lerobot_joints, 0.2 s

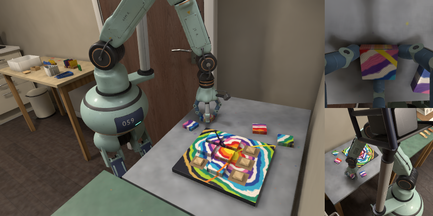R joints -40 34 123 -16 17 161, 290 266 18, 1 1 -100, -27 -96 -1, 53, tips 0 -35 146, 31 18 146, -29 17 146. Torso joints 279. Base. Camera 856 -335 525, -74 48 -48, 59 80 -11
{"j1.pos": -39.7, "j2.pos": 33.9, "j3.pos": 122.8, "j4.pos": -16.3, "j5.pos": 17.3, "j6.pos": 160.9, "grip.pos": 37, "thumb_x.pos": 0.0, "thumb_y.pos": -35.3, "thumb_z.pos": 146.4, "index_x.pos": 30.7, "index_y.pos": 17.8, "index_z.pos": 146.4, "middle_x.pos": -28.6, "middle_y.pos": 16.7, "middle_z.pos": 146.2, "t1.pos": 278.8, "forward.pos": 0.0, "left.pos": 0.0, "turn_left.pos": 0.0}

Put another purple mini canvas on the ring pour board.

{"j1.pos": -39.8, "j2.pos": 32.5, "j3.pos": 123.1, "j4.pos": -15.2, "j5.pos": 18.5, "j6.pos": 157.9, "grip.pos": 27, "thumb_x.pos": 0.0, "thumb_y.pos": -30.2, "thumb_z.pos": 145.4, "index_x.pos": 26.1, "index_y.pos": 14.4, "index_z.pos": 145.1, "middle_x.pos": -25.6, "middle_y.pos": 14.8, "middle_z.pos": 145.3, "t1.pos": 278.8, "forward.pos": 0.0, "left.pos": -0.2, "turn_left.pos": 0.0}
